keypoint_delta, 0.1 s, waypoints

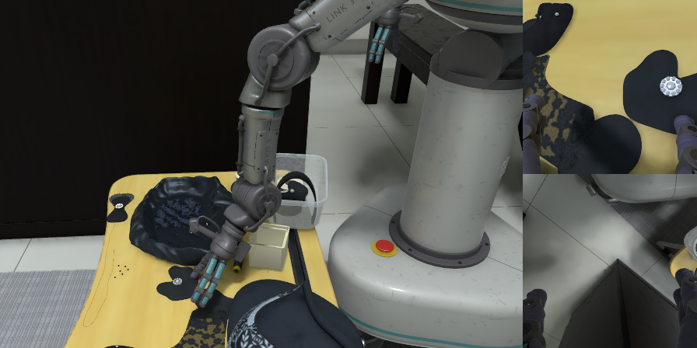R 271 296 1002, 0 100 0, -65 0 -76, 83, tips 0 -50 96, 8 49 97, -8 49 97. L -96 540 550, -54 73 -41, -21 36 91, 83, tips 0 51 96, 8 -49 97, -8 -49 97. Camera 838, 1 52 86, 100 -1 0

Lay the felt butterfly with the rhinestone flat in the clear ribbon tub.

R500500500 L501501500501501497500499498t500497501i500500500m500500500
